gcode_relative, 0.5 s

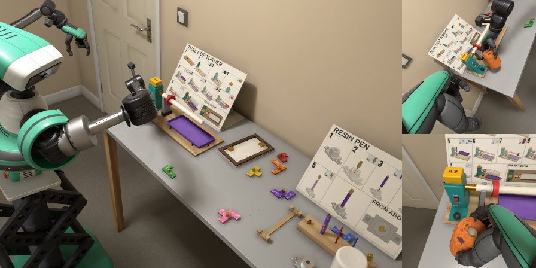R 548 65 121, -13 58 -80, 95 -17 -28, 62, tips 15 9 124, 21 85 126, 4 87 125, -12 82 122, -27 83 109. L 403 301 313, -1 0 -100, -82 58 1, 37, tips 15 -11 124, 15 -82 125, 6 -43 74, -10 -40 66, -21 -39 59. Base. Camera -235 -1183 1068, 55 57 -61, 75 -66 6

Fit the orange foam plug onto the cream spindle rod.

T1 G91 G1 X15.5 Y-36.6 Z11.7 A13.5 B16.6 C-11.4 S46.9
T2 G91 G1 X0.0 Y0.0 Z0.0 A0.0 B0.0 C0.0 S37.0
